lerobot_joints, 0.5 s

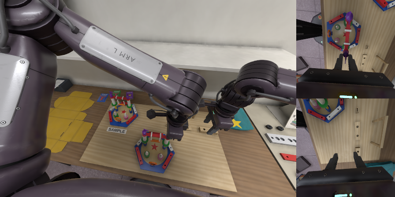R joints 121 57 -113 123 -84 16 64, 400 -234 190, -1 0 -100, 100 0 -1, 50. L joints 129 3 -108 115 -59 29 -66, 330 -54 201, 0 0 -100, 100 0 0, 16. Torso joints 689. Base. Camera 134 11 620, 68 11 -73, 16 -99 0
{"right_j1.pos": 121.3, "right_j2.pos": 56.6, "right_j3.pos": -113.3, "right_j4.pos": 122.9, "right_j5.pos": -83.9, "right_j6.pos": 16.0, "right_j7.pos": 63.8, "right_grip.pos": 45, "left_j1.pos": 129.2, "left_j2.pos": 3.1, "left_j3.pos": -107.9, "left_j4.pos": 114.5, "left_j5.pos": -58.8, "left_j6.pos": 29.1, "left_j7.pos": -66.5, "left_grip.pos": 15, "t1.pos": 688.9, "forward.pos": 0.0, "left.pos": 0.0, "turn_left.pos": 0.0}

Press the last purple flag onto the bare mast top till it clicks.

{"right_j1.pos": 121.3, "right_j2.pos": 56.6, "right_j3.pos": -113.3, "right_j4.pos": 123.0, "right_j5.pos": -83.8, "right_j6.pos": 15.9, "right_j7.pos": 63.8, "right_grip.pos": 45, "left_j1.pos": 131.8, "left_j2.pos": 5.3, "left_j3.pos": -105.9, "left_j4.pos": 114.8, "left_j5.pos": -60.5, "left_j6.pos": 32.6, "left_j7.pos": -67.4, "left_grip.pos": 15, "t1.pos": 689.0, "forward.pos": 0.1, "left.pos": 0.0, "turn_left.pos": 0.0}
